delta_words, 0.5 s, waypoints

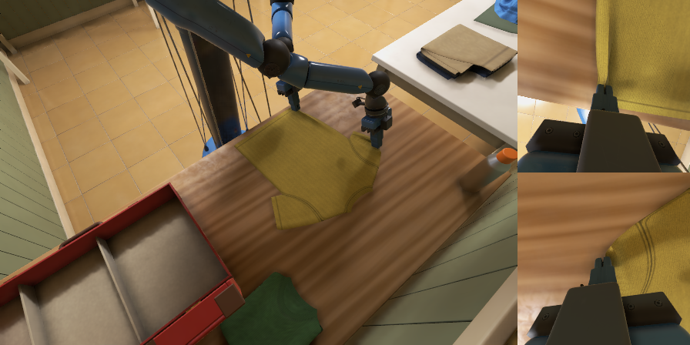R 379 756 563, 25 93 -29, -76 1 -65, 2. L 108 755 751, 25 93 -28, -76 0 -65, 2. Base. Camera 1574, -4 86 52, 100 5 0

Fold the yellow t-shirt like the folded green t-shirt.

R left 8 up 29 near 7 tipaway 2 tipright 1 close 1 L left 2 up 8 near 3 tipaway 2 tipright 2 close 1 B500500500
